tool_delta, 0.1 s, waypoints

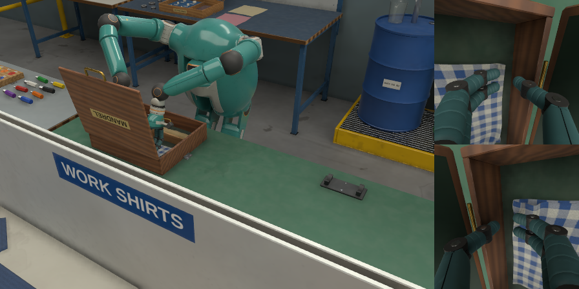R -462 926 1469, -24 91 -35, 49 42 76, 19, tips 0 -19 146, 12 18 147, -12 17 147. L -284 926 1361, -22 91 -35, -49 -42 -76, 19, tips 0 18 146, 12 -18 147, -12 -18 147. Base. Camera 983, -1 56 83, 100 2 0

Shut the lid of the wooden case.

R498493479498500500499t500499500i500500500m500500500 L504501478501499500499t500500500i500501500m500500500 B500501500
